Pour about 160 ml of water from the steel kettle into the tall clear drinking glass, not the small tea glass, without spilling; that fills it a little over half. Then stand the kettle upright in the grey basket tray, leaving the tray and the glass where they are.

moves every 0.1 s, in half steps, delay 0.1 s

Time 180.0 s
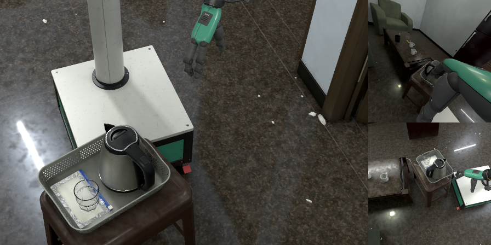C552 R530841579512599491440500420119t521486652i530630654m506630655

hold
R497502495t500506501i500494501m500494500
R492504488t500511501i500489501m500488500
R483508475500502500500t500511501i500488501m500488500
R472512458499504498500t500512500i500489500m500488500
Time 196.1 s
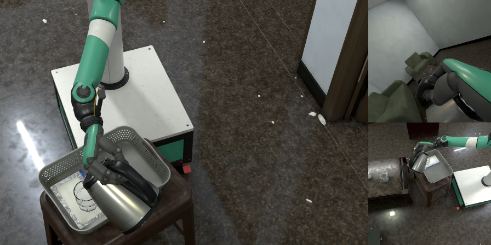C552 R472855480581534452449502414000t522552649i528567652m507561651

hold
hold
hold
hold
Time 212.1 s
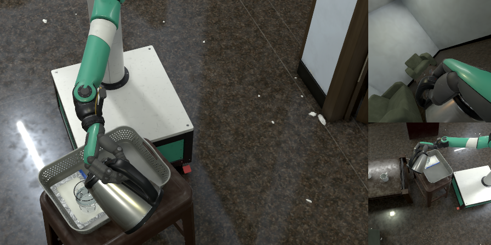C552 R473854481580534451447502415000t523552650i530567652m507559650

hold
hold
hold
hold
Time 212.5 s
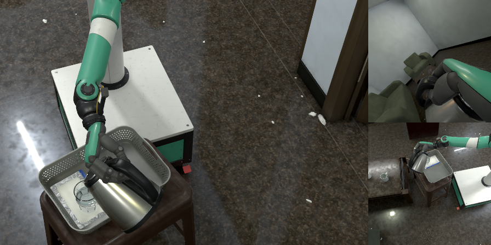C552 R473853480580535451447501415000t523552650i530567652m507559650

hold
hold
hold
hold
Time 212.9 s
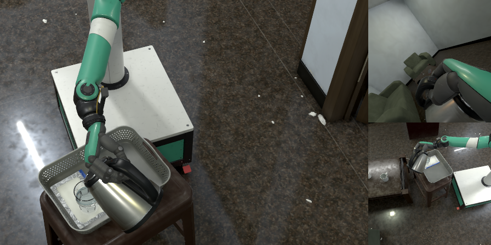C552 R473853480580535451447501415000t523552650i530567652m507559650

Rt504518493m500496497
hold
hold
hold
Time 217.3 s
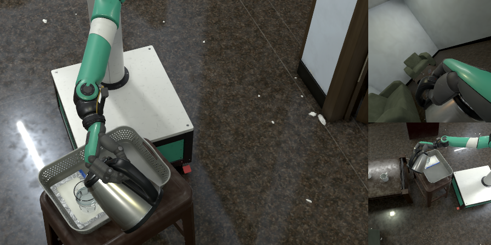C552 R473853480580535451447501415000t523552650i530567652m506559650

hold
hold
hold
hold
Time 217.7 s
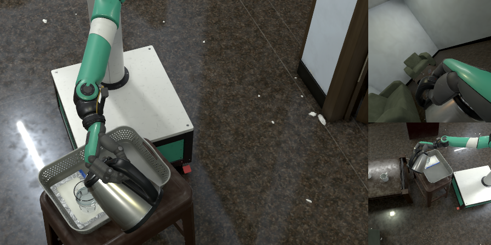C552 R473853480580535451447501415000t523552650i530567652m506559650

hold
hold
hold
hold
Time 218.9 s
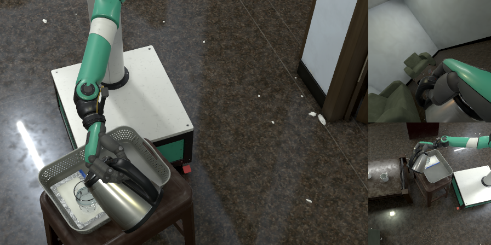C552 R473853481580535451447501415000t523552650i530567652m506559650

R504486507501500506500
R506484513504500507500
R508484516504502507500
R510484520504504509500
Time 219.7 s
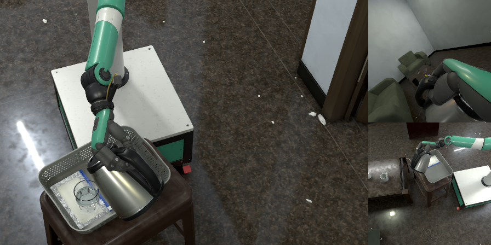C552 R477849488572548450442500418000t523552650i530567652m506559650

R511488530506510513500
R511490532508510512500
R510494533508512512500
R508498534509514513500
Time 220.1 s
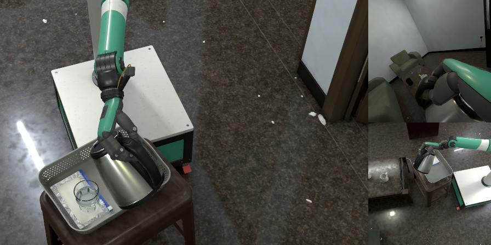C552 R479848495563557447436499423000t523552650i530567652m506559650

R504502536511514513500
R502504535510512511500
R497508535511512513500
R495514536511514513500
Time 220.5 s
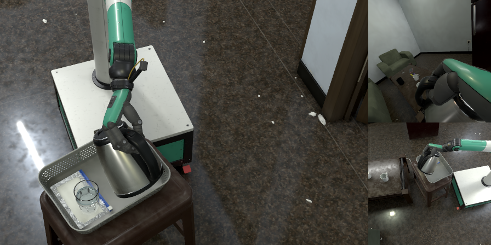C552 R479851503552565445428498430000t523552650i530567652m506559650

R491518536510514511500
R486522536510512511500
R484526535510510511500
R483528533510510511500
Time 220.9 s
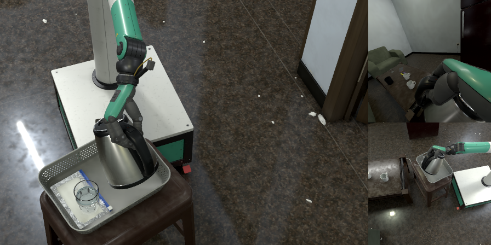C552 R476857510542572444422497437000t523552650i530567652m506559649

R482532536509510509500
R481534534509508509500
R480536532511508508500
R484536530511506508500
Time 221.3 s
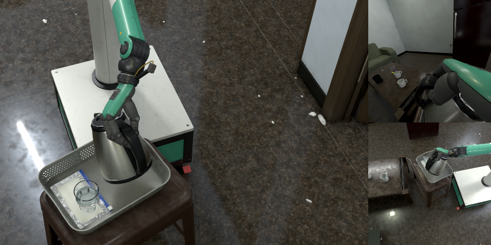C552 R472866517535576446418497443000t522552650i530567652m506559650

R487538529509504509500t506518493i499481491m500496498
R491536522511502508500
R494534519512502510500
R497530513512502510500i501483493
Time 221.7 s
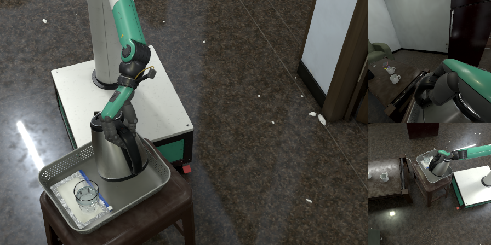C552 R469875522530581449417496444000t522551650i528566652m506558650

R502528508512500510500
R506520499512498510500
R510516493513500509500i499482492
R513514487516500510500
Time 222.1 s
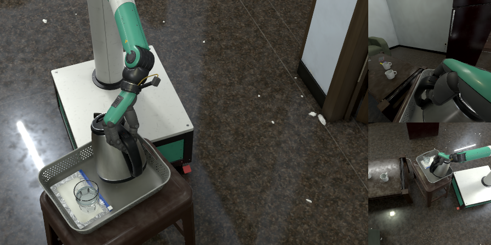C552 R470881522526585454417495444000t523551650i529566652m506558649

R514514484515500513500
R515514481515500513500
R517516480516500510500
R517518480516500510500i502483493
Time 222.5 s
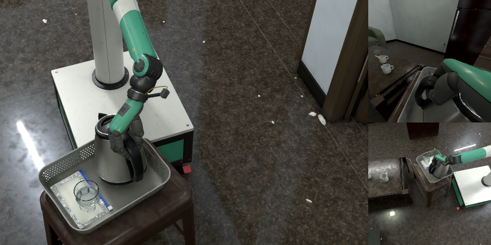C552 R474886518519591464418494443000t522551650i527567652m506558649

R515522481514500511500
R513520482513500509500
R513518485511500508500
R512514488510500506500
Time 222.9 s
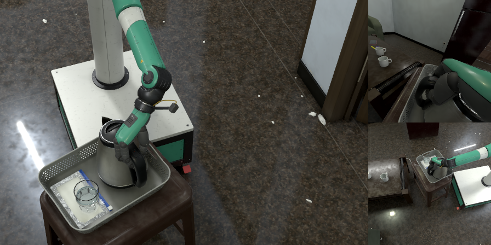C552 R477891515512595472419493442000t523551650i528567652m506558649

R511510490510500506500
R507506492
R504504494503500501500
R501500497503500501500
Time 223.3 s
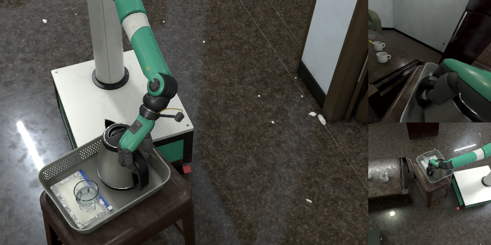C552 R478894513509597476419493442000t523551650i528567652m506558649

hold
R501496502499500498500
hold
hold
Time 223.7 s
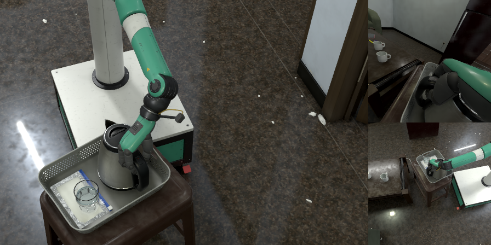C552 R478894513508597476419493442000t523551650i528567652m506558649

hold
hold
Rt504519493i501482492m500499499
hold
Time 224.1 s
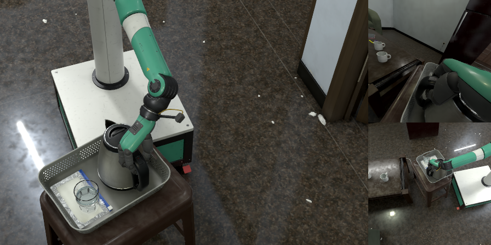C552 R478894513508597476419493442000t523551650i529567652m506558649

R500500500t503515494i500485494
Rt501506498i499494498m500499500
Rt499500500i499501500m500501500
R498498501t500499500i499501500
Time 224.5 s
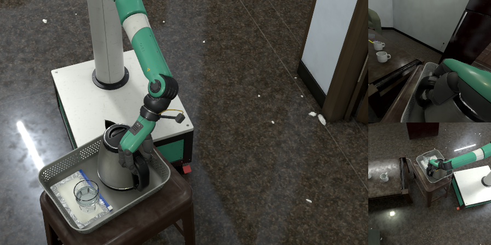C552 R478894513509597476419493442000t523550650i529567652m506558649

Rt500499500i499502500m500503500
Rt500498500i500502500m500503501
Rt500494501i500506501m499509502
Rt499483502i501516502m499524505
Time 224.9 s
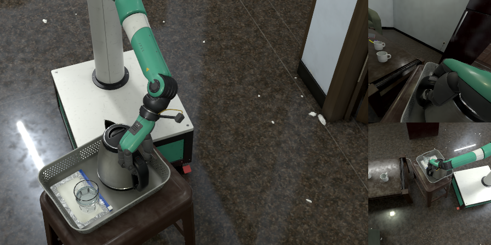C552 R478894513509597477419494442000t523547651i528571652m506560649

Rt499479502i501524502m499535505
Rt499477502i502529500m500540503
Rt499481501i502525499m501529500
Rt499489500i501509500m500509500
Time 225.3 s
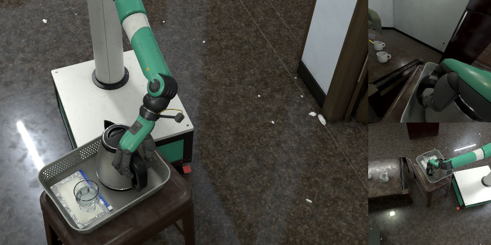C552 R478894513509597476419493442059t522522653i530601654m506603653

Rt500495500i500498501m500497501
hold
Rt500497500i500498500m500498501
R499490503t500496500i500502500m500502500
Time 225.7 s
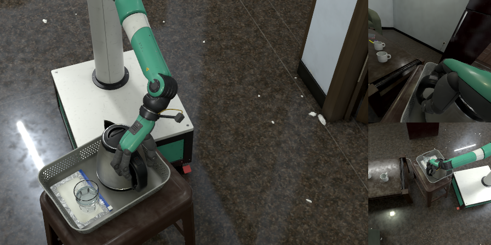C552 R478894513509597476419493442063t521517653i530600654m506600654

R498480505t500497500m500502500
R497464508
R496452511
R495436513
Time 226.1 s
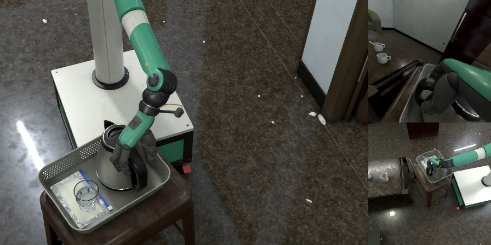C552 R478886515509597476419493442067t521514653i530602654m506602654

R495426516
R495420516
R493420517
R494430514
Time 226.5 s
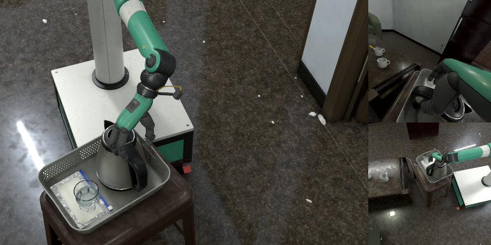C552 R476869518509597476419493442067t521514653i530602654m506602654

R495442512
R497458508
R498472505
R499486503
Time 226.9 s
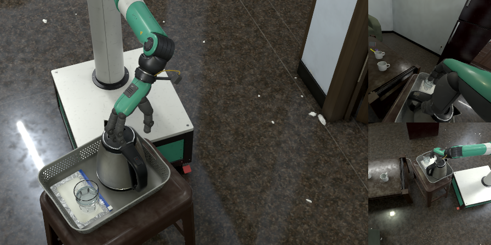C552 R475859521509597476419493442067t521514653i530602654m506602654

hold
hold
R500500500
hold
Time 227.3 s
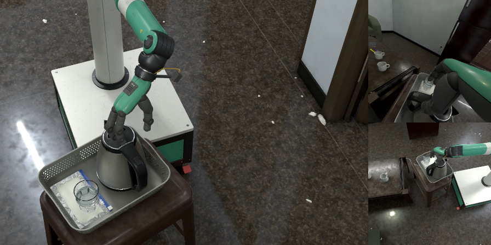C552 R475859521509597476419493442067t521514653i530602654m506602654

hold
hold
hold
hold
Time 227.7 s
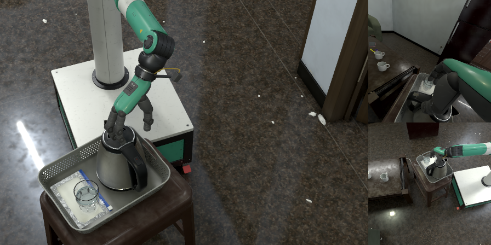C552 R475859521509597476419493442067t521514653i530602654m506602654

hold
hold
hold
hold
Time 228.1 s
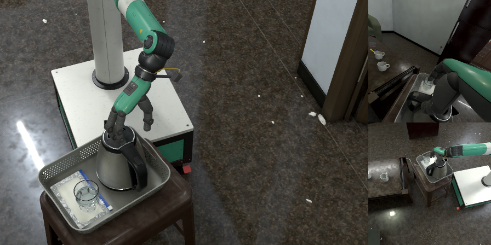C552 R475859521509597476419493442067t521514653i530602654m506602654

hold
hold
hold
hold
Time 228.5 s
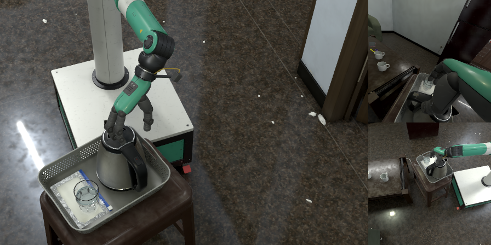C552 R475859521509597476419493442067t521514653i530602654m506602654

done
